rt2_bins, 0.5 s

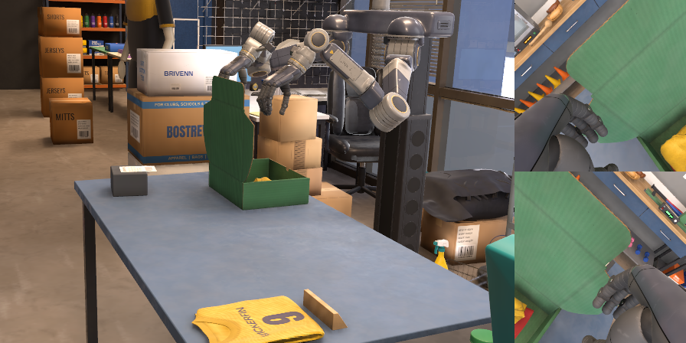R 560 -69 1106, 2 0 -100, 100 10 2, 34, tips 15 22 124, 21 71 125, 4 72 126, -13 72 121, -27 74 109. L 563 250 1104, 1 -1 -100, -99 13 -1, 34, tips 15 -23 125, 21 -71 125, 4 -72 125, -12 -72 122, -28 -74 109. Base. Camera 1442 1994 1385, -42 -88 -23, -91 42 3

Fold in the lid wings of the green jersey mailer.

0 174 120 143 128 130 108 163 128 128 128 128 128 128 128 128 128 128 128 128 128 128 128 175 137 144 128 130 151 165 128 128 128 128 128 128 128 128 128 128 128 128 128 128 128 128 128 128
